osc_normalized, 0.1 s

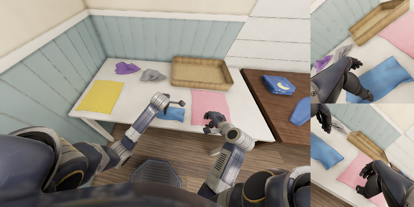R 414 -260 87, 21 5 -98, 98 3 21, 29, tips 15 25 124, 21 69 125, 4 69 126, -12 70 122, -28 72 109. L 492 -9 86, 1 -8 -100, -100 5 -2, 92, tips 15 7 125, 21 -100 126, 4 -100 126, -12 -101 122, -28 -100 105. Base. Head 8 55. Camera 104 9 662, 57 8 -82, 14 -99 0

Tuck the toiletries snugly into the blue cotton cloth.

[-0.005, -0.012, 0.002, 0.000, 0.000, 0.000, 0.39, 0.000, 0.000, 0.000, 0.000, 0.000, 0.000, 0.000, 0.000, 0.000, 0.000, 0.000, 0.000, 0.000, 0.000, 0.000, 0.016, -0.018, -0.013, 0.002, 0.010, -0.002, -0.92, 0.000, 0.000, 0.000, 0.000, 0.000, 0.000, 0.000, 0.000, 0.000, 0.000, 0.000, 0.000, 0.000, 0.000, 0.000, 0.000, 0.000, 0.000, 0.000, 0.000]
